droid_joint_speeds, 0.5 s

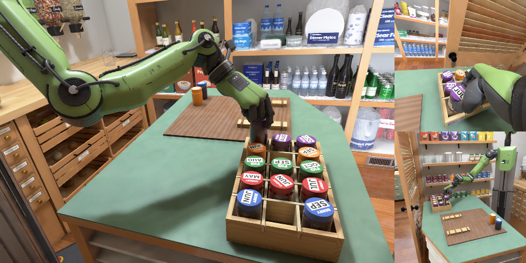R joints 16 38 89 -85 91, 536 -502 1027, 34 -1 -94, 3 -100 2, 23, tips 15 21 124, 14 73 125, 7 45 62, -10 43 55. Torso joints 858. Base. Camera 115 -877 1293, 48 75 -46, 82 -57 -8

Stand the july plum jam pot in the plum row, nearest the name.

[-0.09, -0.05, -0.20, 0.37, -0.09, 0.91, 0.000, 0.000, 0.000, 0.000, 0.000, 0.000, 0.000, 0.000, 0.000, 0.000, 0.000, 0.000, 0.000, 0.000, 0.000, 0.000]
